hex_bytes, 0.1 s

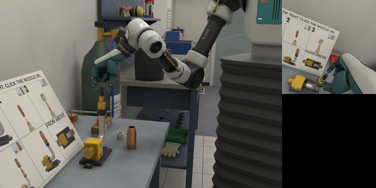R -123 221 1016, -8 96 -26, -94 1 34, 14, tips 15 26 125, 15 68 126, 6 43 74, -10 40 66, -22 39 60. Base. Camera 1256, 0 23 97, 100 -2 0

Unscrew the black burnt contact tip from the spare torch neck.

81A7F68007DE7198E8DFC8068117FA8077DC7F3800800800800800800800800800800800800
